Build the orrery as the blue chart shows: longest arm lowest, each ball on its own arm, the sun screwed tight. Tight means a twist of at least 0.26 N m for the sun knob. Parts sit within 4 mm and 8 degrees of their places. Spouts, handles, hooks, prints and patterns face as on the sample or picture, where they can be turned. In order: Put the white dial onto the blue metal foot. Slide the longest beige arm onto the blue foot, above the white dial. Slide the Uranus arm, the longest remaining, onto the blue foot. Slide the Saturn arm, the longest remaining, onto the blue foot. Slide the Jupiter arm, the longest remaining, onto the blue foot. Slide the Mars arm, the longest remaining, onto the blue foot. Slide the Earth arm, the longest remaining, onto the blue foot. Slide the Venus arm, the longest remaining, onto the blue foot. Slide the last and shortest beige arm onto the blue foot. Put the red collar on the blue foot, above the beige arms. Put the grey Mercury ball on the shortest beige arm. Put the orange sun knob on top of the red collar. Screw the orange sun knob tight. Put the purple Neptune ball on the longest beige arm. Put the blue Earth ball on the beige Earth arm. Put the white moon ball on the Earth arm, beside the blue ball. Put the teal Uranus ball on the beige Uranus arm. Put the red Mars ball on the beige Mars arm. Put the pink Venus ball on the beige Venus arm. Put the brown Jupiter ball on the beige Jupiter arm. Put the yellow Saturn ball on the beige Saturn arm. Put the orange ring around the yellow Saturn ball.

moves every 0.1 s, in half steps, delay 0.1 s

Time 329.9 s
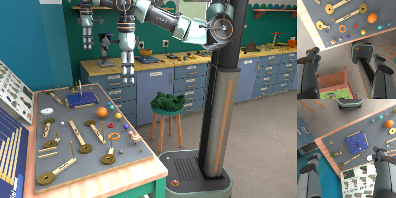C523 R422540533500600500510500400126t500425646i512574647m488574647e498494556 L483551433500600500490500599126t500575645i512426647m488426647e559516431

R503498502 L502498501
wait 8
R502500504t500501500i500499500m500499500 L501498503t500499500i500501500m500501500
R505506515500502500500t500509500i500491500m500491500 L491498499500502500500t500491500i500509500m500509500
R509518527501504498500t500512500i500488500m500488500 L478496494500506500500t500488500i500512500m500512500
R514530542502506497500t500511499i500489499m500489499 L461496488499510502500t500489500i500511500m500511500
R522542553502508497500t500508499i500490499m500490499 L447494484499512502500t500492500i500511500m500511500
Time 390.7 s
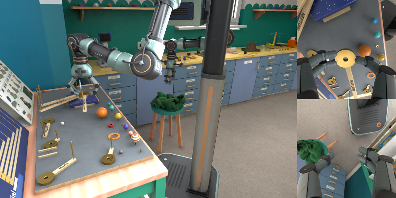C523 R539606586501600503453504412059t500461646i512538646m488538646e612532559 L429586469500600500600500499039t500527630i512472630m488471631e499545436

L459466602500544500500
L460474600499544502500
L460482600499544502500
L459488597500542500500
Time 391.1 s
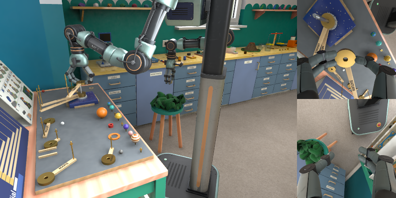C523 R539606586501600503453503412059t500461646i512538646m488538646e612532559 L419579492500600500594500466039t500527630i512472631m488471631e488545468

L464494586500538500500
L471498571501532503500
L482498548501522503500
L489498529502512501500
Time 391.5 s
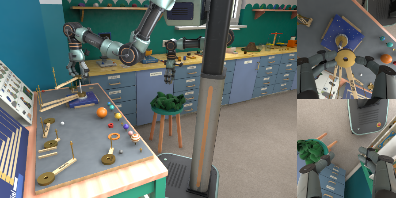C523 R538606586501600503453503412059t500461646i512538646m488538646e612532559 L412578508500600500583499445039t500527630i512472631m488471631e483541480

L497500512500506500500
L499504502
hold
L501500498502500501500
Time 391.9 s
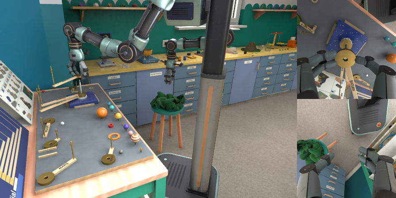C523 R539606586501600503453503412059t500461646i512538646m488538646e612532559 L411579512500600500580499440039t500527630i512472631m488471631e482539483

hold
hold
hold
hold
hold
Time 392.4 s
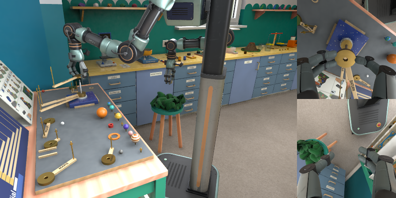C523 R539606586501600503453503412059t500461646i512538646m488538646e612532559 L410579512500600500580500440039t500527630i512472631m488471631e482539483

hold
L502498497
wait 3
L503504499
L504514498500502500500
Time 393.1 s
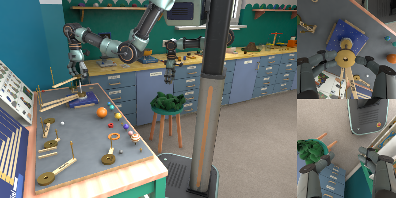C523 R539606586501600503453503412059t500461646i512538646m488538646e612532559 L410580511500600500580500440039t500527630i512472631m488471631e482539482

L504520498
L504520498
L503522499
L503526499
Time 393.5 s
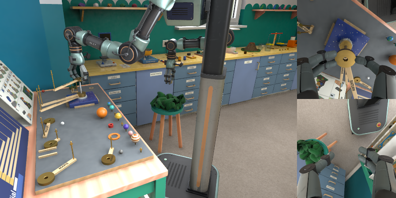C523 R539606586501600503453503412059t500461646i512538646m488538646e612532559 L411585511500600500579500439039t500527630i512472631m488471631e483540482

L501540498
L501554498
L501562498
L501558498
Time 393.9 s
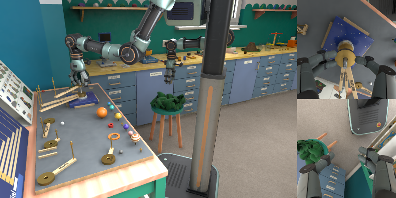C523 R539606586501600503453503412059t500461646i512538646m488538646e612532559 L411593511500600500579500439039t500527630i512471631m488471631e484541481

L501542498
L501524498
L501510498
hold
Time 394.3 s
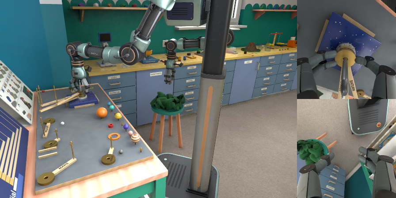C523 R539606586501600503453503412059t500461646i512538646m488538646e612532559 L411602511500600500579500439039t500527630i512471631m488471631e484541481

hold
Lt500488495i500510497m500511496
Lt500496498i500504499m500504499
Lt500501500i500499500m500499500
L503500499t500502500i500498500m500498500
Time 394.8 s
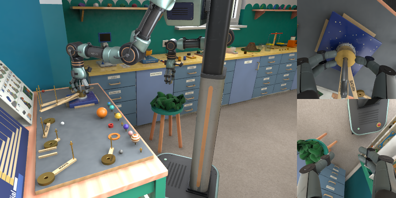C523 R539606586501600503453503412059t500461646i512538646m488538646e612532559 L411602511500600500579500439040t500528630i512471631m488471631e484541481

Lt500503500i500497500m500497500
Lt500502500
hold
L501498498t500501500
L501496498t500501500m500501500
L501488498t500502500
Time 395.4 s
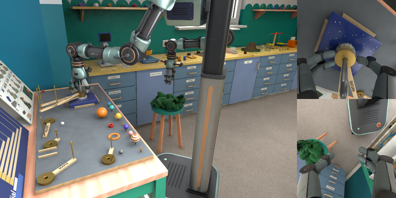C523 R539606586501600503453503412059t500461646i512538646m488538646e612532559 L411602511500600500579500439046t500531630i512468631m488468631e484541480

L501478498
L502472497500498500500
L499470490500496500500
L494462475500488500500
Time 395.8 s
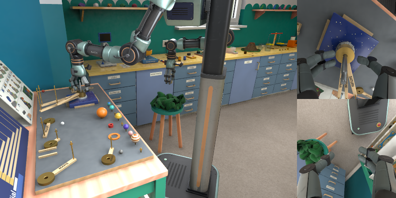C523 R539606586501600503453503412059t500461646i512538646m488538646e612532559 L411597510500600500580500440047t500532630i512468631m488468631e484541480

L487452459500482500500t500502502i500499502m500498502
L486452454500480500500
L487460457500480500500
L490472466500484500500
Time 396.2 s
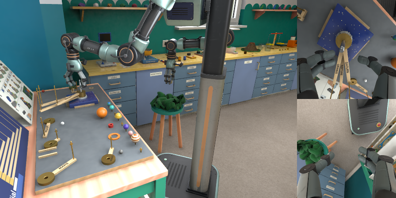C523 R539606586501600503453503412059t500461646i512538646m488538646e612532559 L408589503500600500586500449050t500534632i512467632m488467633e482541476

L493478473500488500500
L491474469500486500500
L486466454500478500500
L480458434500470500500
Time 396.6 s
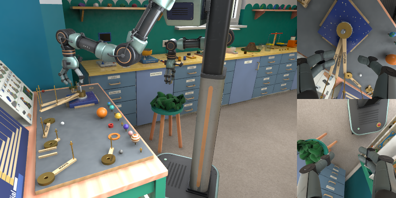C523 R539606586501600503453503412059t500461646i512538646m488538646e612532559 L406583495500600500592500461051t500534632i512467633m488466633e479540469

L473454413500462500500
L470456404500456500500
L469462401500454500500
L472472408500456500500
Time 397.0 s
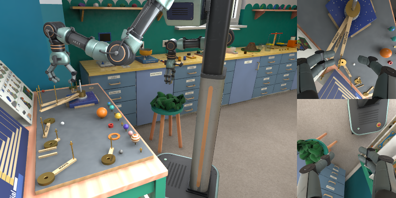C523 R539606586501600503453503412059t500461646i512538646m488538646e612532559 L399575477500600500599500490051t500534632i512467633m488466633e473536454

L475482422500464500500
L483490443500474500500
L489494460500482500500
L491498469500484500500
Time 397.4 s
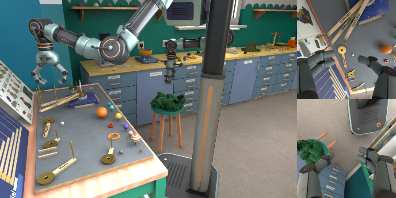C523 R539606586501600503453503412059t500461646i512538646m488538646e612532559 L395573464500600500599500511051t500534632i512467633m488466633e470532444

L491504469500484500500
L488526458500480500500
L487548452500478500500
L490578459500482500500
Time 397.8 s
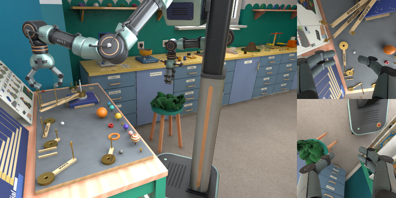C523 R539606586501600503453503412059t500461646i512538646m488538646e612532559 L393576457500600500598500522051t500534632i512467633m488466633e469531441

L494598475499488502500
L499600490
L501584498
L502560501
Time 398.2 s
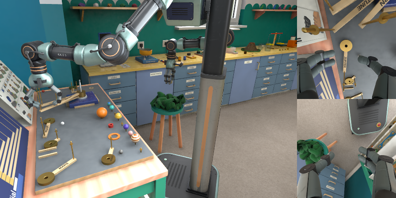C523 R538606586501600503453503412059t500461646i512538646m488538646e612532559 L392595452500600500596500529051t500534632i512467633m488466633e470532442

L503538502
L502518501
L502510501
hold
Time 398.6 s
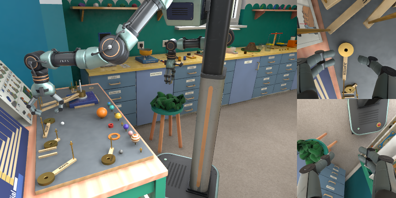C523 R539606586501600503453503412059t500461646i512538646m488538646e612532559 L392603452500600500596500529051t500534632i512467633m488466633e470532445

L502500501
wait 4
L502496501
hold
hold
hold
L502504501500504500500
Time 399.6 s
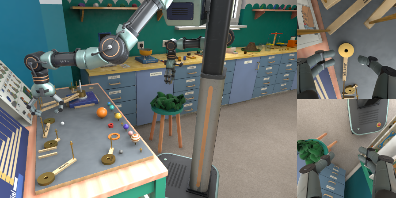C523 R539606586501600503453503412059t500461646i512538646m488538646e612532559 L391603452500600500596500529051t500534632i512467633m488466633e470532445

L502510501500508500500
L501524503500512500500
L501534503500514500500
L501534503500510500500
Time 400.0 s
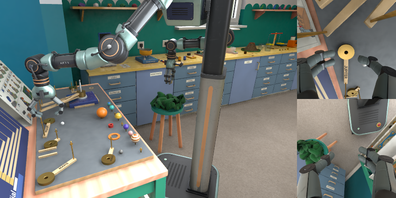C523 R539606586501600503453503412059t500461646i512538646m488538646e612532559 L391607453500600500597500523051t500534632i512467633m488466633e469532446

L502528501
L502520501
L502512501t500495498i500504498m500504498
L500506500t500487498i500512498m500512498
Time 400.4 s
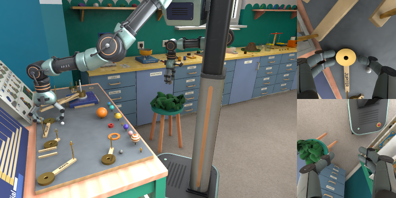C523 R539606586501600503453503412059t500461646i512538646m488538646e612532559 L391613453500600500598500520050t500534632i512467633m488466633e467531449

L501504498t500489498
Lt500504500i500501499m500502499
Lt500492496i500505497m500504497
Lt500485493i500509495m500509495
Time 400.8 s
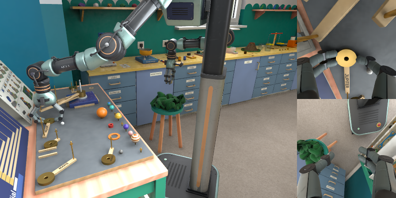C523 R539606586501600503453503412059t500461646i512538646m488538646e612532559 L391614453500600500598500520041t500531631i512472631m488472631e466530449

Lt500480491i500513495m500512495
Lt500482492
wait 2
L502490501m500513495
L502478501
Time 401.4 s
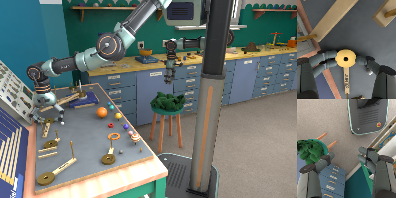C523 R539606586501600503453503412059t500461646i512538646m488538646e612532559 L391614453500600500598500520039t500528630i512472630m488472630e467531449

L502458501
L503438499
L503412499
L502394501
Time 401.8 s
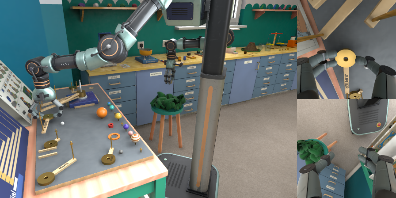C523 R539606586501600503453503412059t500461646i512538646m488538646e612532559 L391605453500600500598500520039t500528630i512472631m488472630e470532445

L502380501
L502380504500502500500
L507386516500510500500
L511398532500518500500
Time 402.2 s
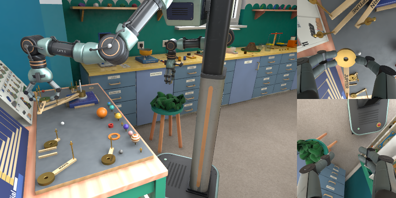C523 R539606586501600503453503412059t500461646i512538646m488538646e612532559 L391585453499600500598500520038t500528630i512472631m488472630e470531440

L517430545500524500500
L519460549499526497500
L517486538499522497500
L512494531500518500500
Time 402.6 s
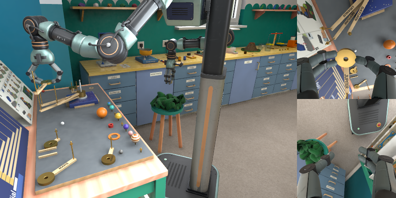C523 R539606586501600503453503412059t500461646i512538646m488538646e612532559 L394570462500600500600500503038t500528630i512472631m488472630e469531444

L512500533500520500500
L517502548500526500500
L524502568500538500500
L531504587500548500500
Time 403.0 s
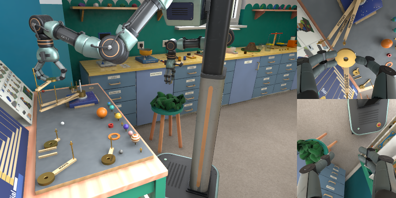C523 R539606586501600503453504412059t500461646i512538646m488538646e612532559 L396570468500600500599500489038t500528630i512472631m488472630e470533448

L536506602500556500500
L538506603500558500500
L534504591500552500500
L528502573500542500500
